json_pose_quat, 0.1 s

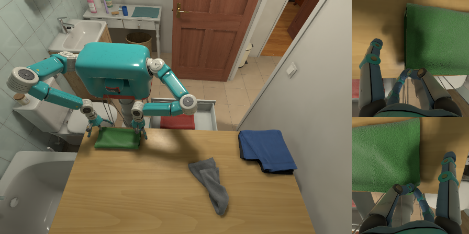R 328 -91 885, 12 11 -99, -73 -66 -16, 1, tips 0 2 120, 84 0 118, 0 16 121, -76 0 122. L 328 157 884, 12 -10 -99, 74 -65 16, 0, tips 0 -7 117, 75 0 122, 0 -14 122, -76 0 122. Base. Camera 884 380 1881, -57 2 -82, -3 100 4
{"right": {"position": [0.328, -0.091, 0.885], "rotation": [0.076, -0.911, 0.404, -0.030], "gripper": 0.001, "thumb": [0.000, 0.002, 0.120], "index": [0.084, 0.000, 0.118], "middle": [0.000, 0.016, 0.121], "ring": [-0.076, 0.000, 0.122]}, "left": {"position": [0.328, 0.157, 0.884], "rotation": [0.072, 0.907, 0.413, 0.034], "gripper": 0.000, "thumb": [0.000, -0.007, 0.117], "index": [0.075, 0.000, 0.122], "middle": [0.000, -0.014, 0.122], "ring": [-0.076, 0.000, 0.122]}, "base": [0.000, 0.000, 0.000]}

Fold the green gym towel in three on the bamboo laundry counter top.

{"right": {"rotation": [0.075, -0.911, 0.403, -0.031], "gripper": 0.000, "thumb": [0.000, 0.017, 0.106], "index": [0.086, 0.000, 0.117], "middle": [0.000, -0.010, 0.103], "ring": [-0.079, 0.000, 0.120]}, "left": {"position": [0.328, 0.158, 0.884], "thumb": [0.000, -0.016, 0.108], "index": [0.078, 0.000, 0.120], "middle": [0.000, 0.014, 0.101], "ring": [-0.078, 0.000, 0.120]}}
